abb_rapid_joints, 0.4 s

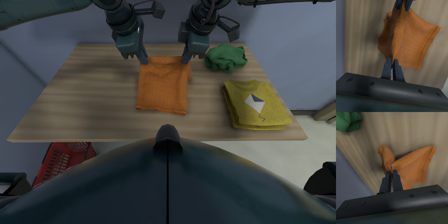R joints 118 29 -109 103 -83 65 -18, 494 -58 930, 32 17 -93, -95 2 -32, 8. L joints 102 35 -89 106 87 -78 -22, 492 78 931, 32 -19 -93, -94 3 -33, 7. Torso joints 266. Base. Head 0 55. Camera 101 0 1183, 57 0 -82, 0 -100 0
T_ROB_R: MoveAbsJ [117.6,29.1,-108.8,103.4,-82.5,64.6,-17.6], vmax, fine, tool0;
T_ROB_R: g_MoveTo 7.6;
T_ROB_L: MoveAbsJ [101.6,35.3,-89.0,105.5,87.1,-78.3,-22.2], vmax, fine, tool0;
T_ROB_L: g_MoveTo 6.7;
Set_torso [266.4];
Set_base [0.0,0.0,0.0];
Set_head [-0.1,55.0];

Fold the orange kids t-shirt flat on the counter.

T_ROB_R: MoveAbsJ [121.2,30.2,-106.3,103.6,-81.1,67.8,-19.2], vmax, fine, tool0;
T_ROB_R: g_MoveTo 6.1;
T_ROB_L: MoveAbsJ [105.0,34.9,-86.4,105.8,88.1,-81.2,-21.1], vmax, fine, tool0;
T_ROB_L: g_MoveTo 5.6;
Set_base [0.0,0.1,0.0];
